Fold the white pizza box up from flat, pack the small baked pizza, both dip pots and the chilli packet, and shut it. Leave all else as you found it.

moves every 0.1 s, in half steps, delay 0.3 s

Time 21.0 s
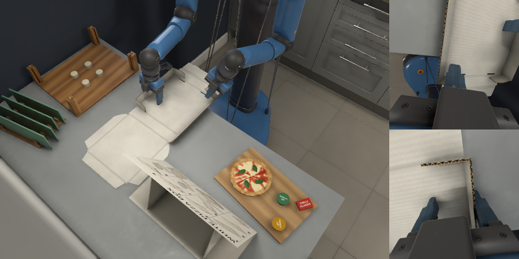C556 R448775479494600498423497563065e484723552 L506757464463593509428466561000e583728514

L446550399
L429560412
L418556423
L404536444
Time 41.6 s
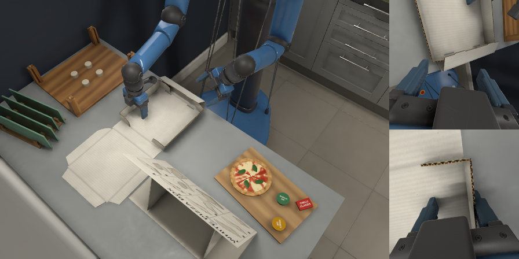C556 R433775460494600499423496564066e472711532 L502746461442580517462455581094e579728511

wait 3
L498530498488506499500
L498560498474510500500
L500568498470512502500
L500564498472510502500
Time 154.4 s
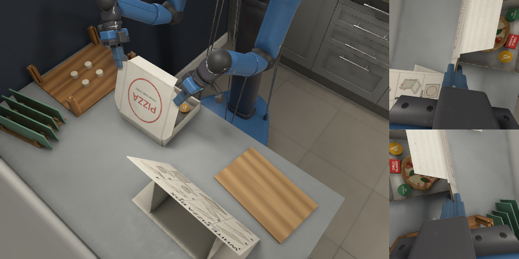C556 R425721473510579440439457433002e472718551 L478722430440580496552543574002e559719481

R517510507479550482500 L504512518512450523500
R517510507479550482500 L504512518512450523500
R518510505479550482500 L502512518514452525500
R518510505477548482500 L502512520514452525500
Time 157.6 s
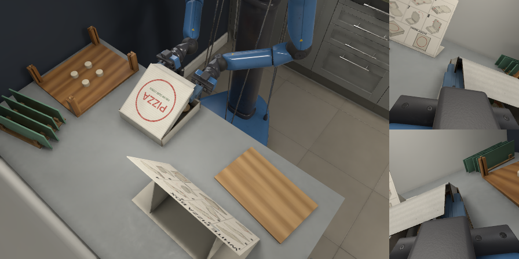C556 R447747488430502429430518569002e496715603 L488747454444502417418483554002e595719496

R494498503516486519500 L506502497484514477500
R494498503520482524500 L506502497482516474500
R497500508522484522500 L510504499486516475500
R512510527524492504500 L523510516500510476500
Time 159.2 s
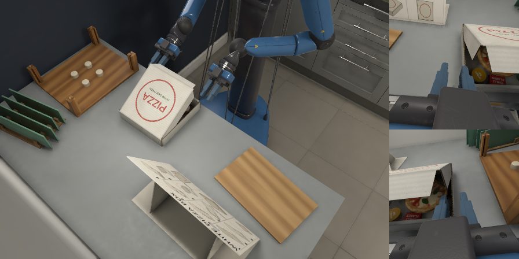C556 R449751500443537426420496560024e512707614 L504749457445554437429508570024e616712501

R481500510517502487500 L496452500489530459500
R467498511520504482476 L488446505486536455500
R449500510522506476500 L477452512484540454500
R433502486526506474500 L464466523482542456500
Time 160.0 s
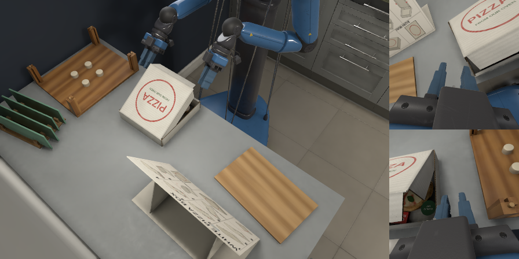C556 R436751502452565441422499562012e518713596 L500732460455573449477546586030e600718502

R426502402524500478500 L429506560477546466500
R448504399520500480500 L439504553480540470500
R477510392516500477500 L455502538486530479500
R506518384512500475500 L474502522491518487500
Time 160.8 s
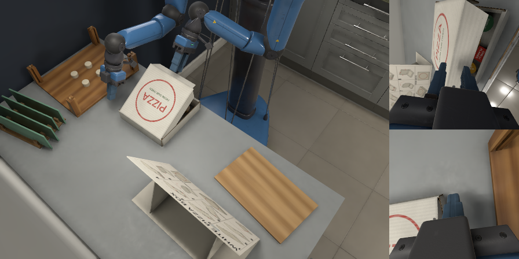C556 R410755459480592467423506563000e470715540 L474733480460577450548564560030e570722498

R566540435502496480500
R560536457501498484500
R546528472501498488500
R529518484
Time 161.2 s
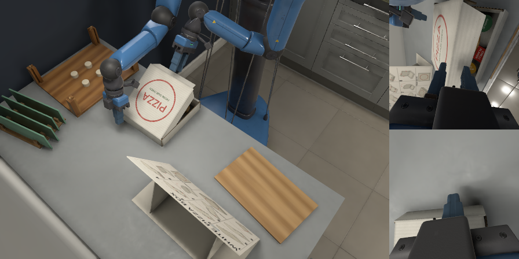C556 R421762435499596472424518562000e463703520 L474733480460577450549564559030e570722498

R512508495498500498500
R504502500
hold
hold
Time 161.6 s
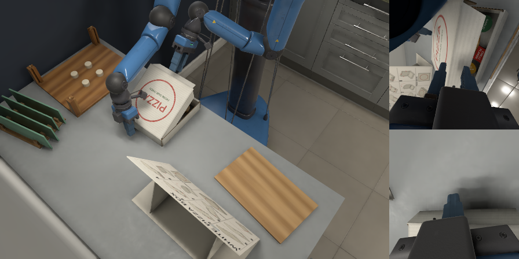C556 R431768428508596473425523562000e464698514 L474733480460577450549564559030e570722498

R500500500
hold
R505498506
R511498515500498500500 L498502498
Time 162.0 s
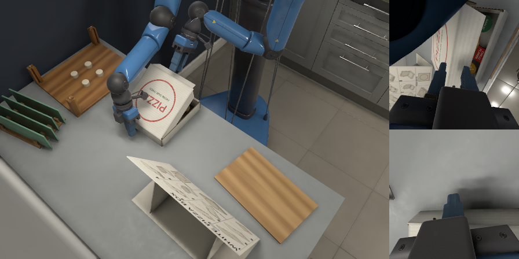C556 R432768428509596473425524561000e464699514 L474733480460577450549564559030e570722498

R515500517 L491514493500498500500
R513500515500498500500 L483528491500496500500
R507500509 L483534489
L487536487
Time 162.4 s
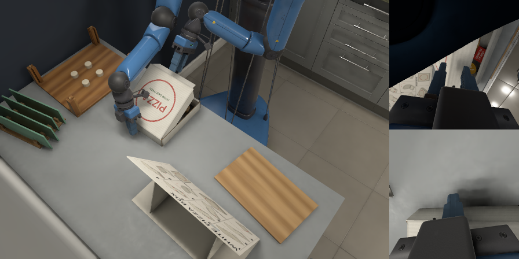C556 R433768430509596473424524561000e465701516 L474734480460577450549564559030e570722498

R500500500 L493538489
L497538494
L500538498
L502538502
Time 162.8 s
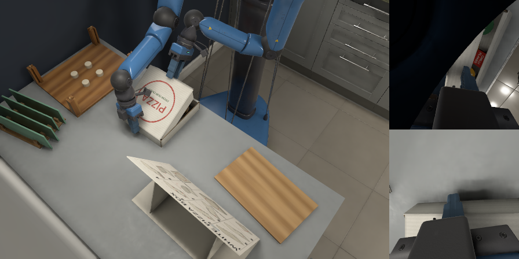C556 R435768432509596473424524560000e467703518 L471742477461577449548564560030e569722498

L504540504
L504540504
L504540502
L502538502
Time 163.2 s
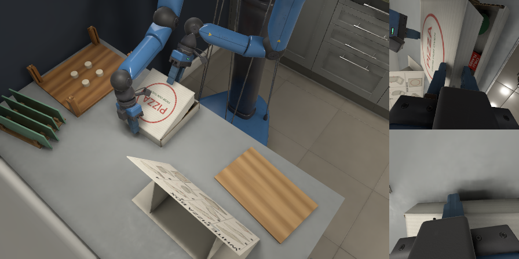C556 R435768432509596473424524560000e466703518 L471750477461577450548564560031e571722498

L502522500
hold
L500502498
hold
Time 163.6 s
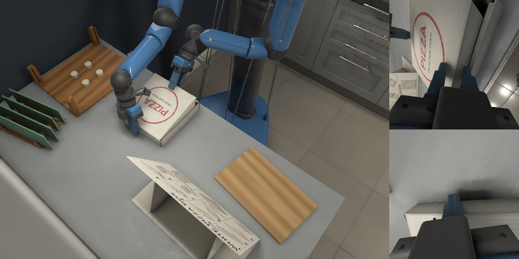C556 R435768432509596473424524560000e466703518 L471758478461577449548564560031e573722498

hold
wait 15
L504498504513498489531
L507498509526498480500
L507498509530500476500
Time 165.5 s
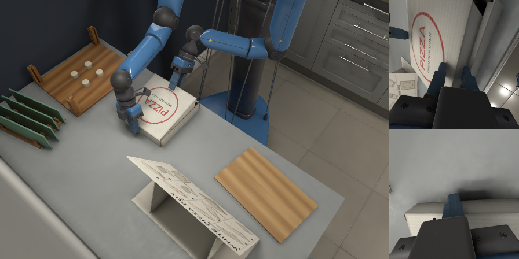C556 R435768432509596473424524560000e466703518 L472759478461577450548564560031e573722498

L507498511530500476500
L507496513530500476500
L509498511528500478500
L505510506517500487500
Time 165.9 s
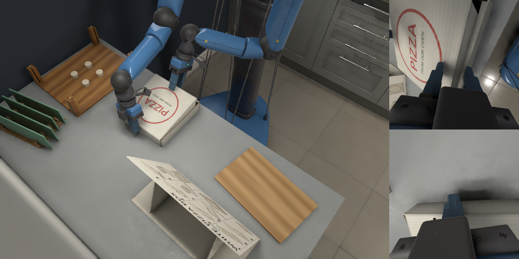C556 R435768432509596473424524560000e466703518 L473758480473590465555544570047e568722498

L502526502
L502532500
L502530500
L502526500
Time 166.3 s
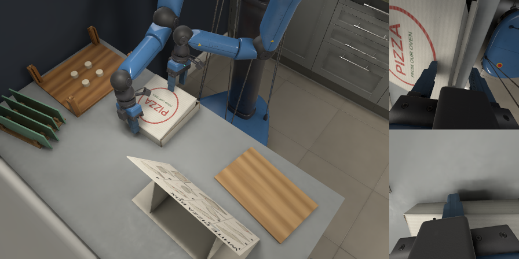C556 R435768432509596473424524560000e466703518 L474760482484597480560525576062e561721497

L500520498
L500516498500500498500
hold
hold
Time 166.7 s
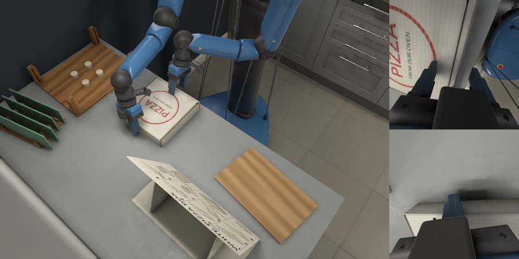C556 R435768432509596473424524560000e466703518 L474765482484596479560526576062e562721497

R483484487502500504540 L502480502496500502500
R466466479501500512540 L506448502489498507500
R464448503500500524540 L510436497493496511500
R471436538499502534540 L519448490499492512500
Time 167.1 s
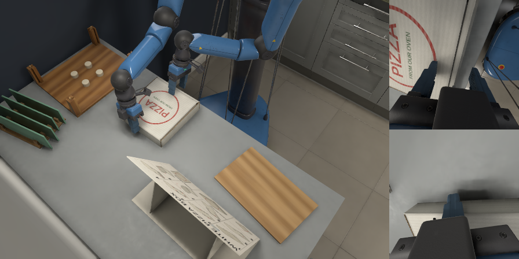C556 R435768432508596473424524560000e466703518 L475765482483596478559528575062e563721497

R473432560499504538540 L530456482503488512500
R469442588496504530540 L549464460517476517500
R465458611494502522528 L570472436530466523500
R462470623493500513500 L578474426534462525500
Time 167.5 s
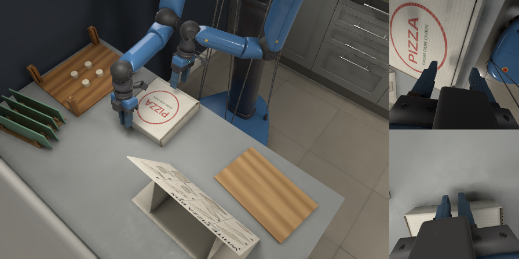C556 R427756434489595472421508561024e468705520 L477753480476593473553536577062e567722497

R461474627493500507500 L581476424534462525500
R466476626494500505500 L576476428534462525500
R468478618494500505500 L570476434532464523500
R474482596496500506500 L557482445525470518500
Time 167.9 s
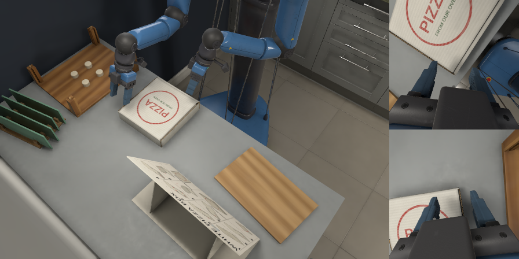C556 R419746459475591468421500562060e475715539 L493746466465593487526523594062e581722500

R480488571496500504500 L544488457519478514500
R489494541 L524494474511488507500
R495498514500502502500
L500500498
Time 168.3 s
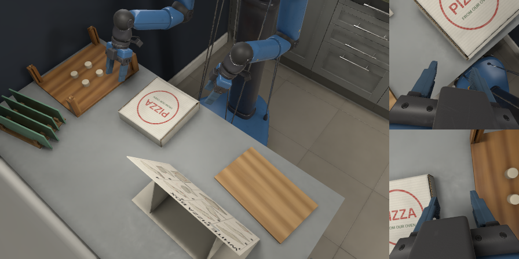C556 R413742482472589463421500562060e481720555 L507742453452588497500503600062e585720508

hold
hold
hold
hold
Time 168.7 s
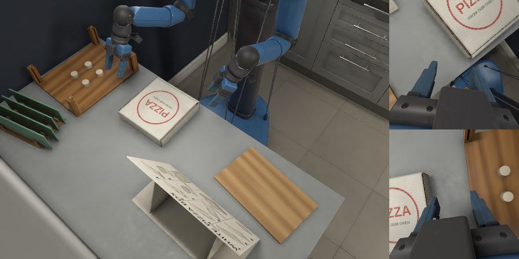C556 R412741485470588463422500562060e482721558 L509741451451587499497500600062e584720510

hold
hold
hold
hold
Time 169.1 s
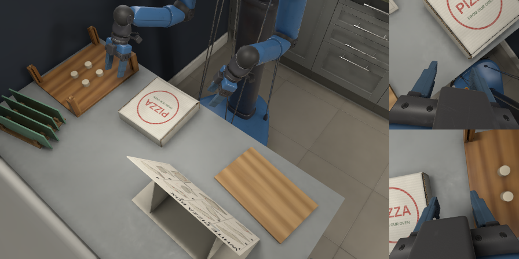C556 R412741485470588463422500562060e482721558 L509741451451587498497500600062e584720509

hold
hold
hold
hold
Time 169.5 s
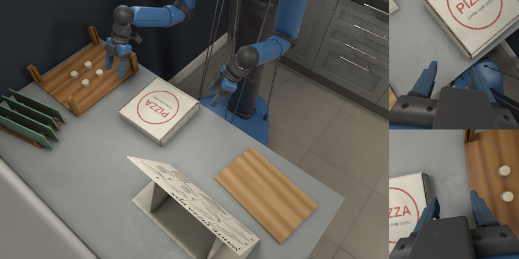C556 R412741485470588463422500562060e482721558 L509741451451587498497500600062e584720509

hold
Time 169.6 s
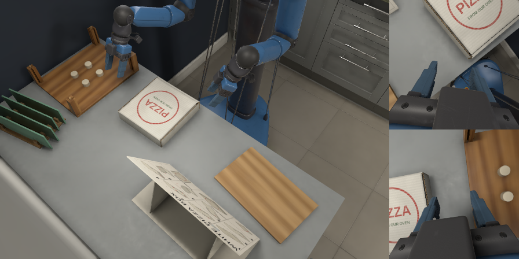C556 R412741485470588463422500562060e482721558 L509741451451587498497500600062e584720509

hold
hold
hold
hold
hold
L500500500
done
